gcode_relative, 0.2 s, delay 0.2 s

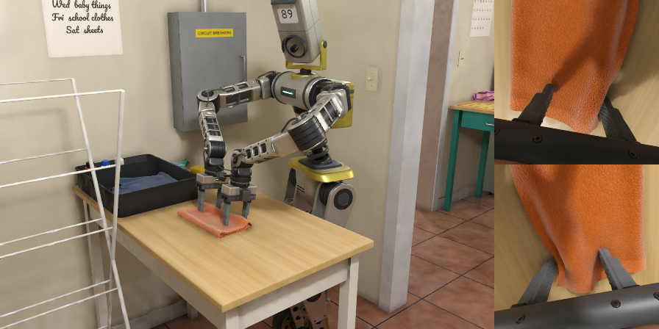R 436 34 19, 17 4 -98, 95 25 17, 64. L 397 184 20, 17 4 -98, -95 -26 -17, 64. Base. Camera 901 1529 631, -36 -89 -28, -92 38 -1

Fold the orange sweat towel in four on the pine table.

T1 G91 G1 X-15.7 Y-5.2 Z1.6 A0.0 B0.0 C0.0 S53.8
T2 G91 G1 X-15.4 Y-1.9 Z1.8 A0.1 B0.5 C-0.5 S41.9
